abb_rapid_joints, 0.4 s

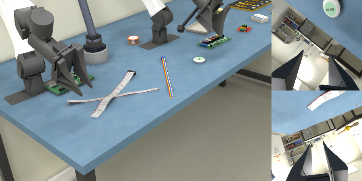R joints -7 -38 153 6 72 3, 349 -277 107, 85 22 -48, -14 97 20, 36. L joints -19 -38 156 1 61 16, 347 302 109, 89 -20 -42, -2 88 -47, 75. Camera 1094 -711 563, -67 56 -49, 66 75 -6
T_ROB_R: MoveAbsJ [-6.5,-38.1,152.8,6.0,71.7,2.7], vmax, fine, tool0;
T_ROB_R: g_MoveTo 36.0;
T_ROB_L: MoveAbsJ [-19.4,-38.3,156.4,0.6,61.0,16.5], vmax, fine, tool0;
T_ROB_L: g_MoveTo 75.0;

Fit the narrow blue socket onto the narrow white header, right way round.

T_ROB_R: MoveAbsJ [8.2,-30.5,143.6,19.2,73.0,18.6], vmax, fine, tool0;
